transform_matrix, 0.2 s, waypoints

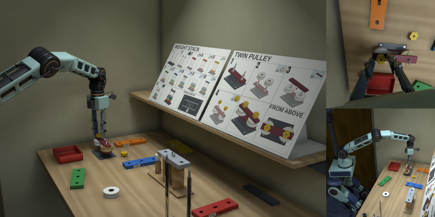R 673 98 95, 0 0 -100, 2 -100 0, 41. Camera -325 -1220 628, 72 65 -25, 67 -74 0
matrix: 1.000 0.021 0.000 0.673 0.021 -1.000 0.000 0.098 0.000 0.000 -1.000 0.095; gripper: 0.041

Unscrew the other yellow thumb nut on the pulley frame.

matrix: 0.893 -0.451 0.000 0.672 -0.451 -0.893 0.000 0.099 0.000 0.000 -1.000 0.095
